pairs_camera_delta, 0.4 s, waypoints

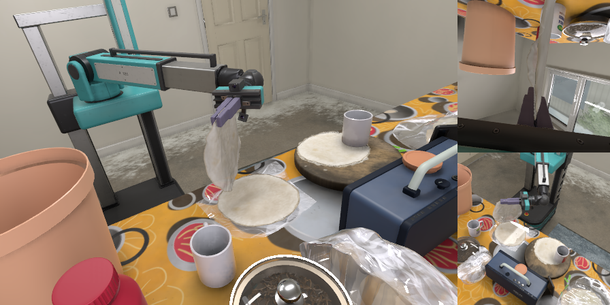R -24 -73 608, -35 52 -78, 93 8 -37, 2. Camera 1246, -12 -86 -50

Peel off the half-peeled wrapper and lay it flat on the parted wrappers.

position x=+27 y=-3 z=-2 rotation rx=-0.5 ry=-3.7 rz=-2.1 grip=-1
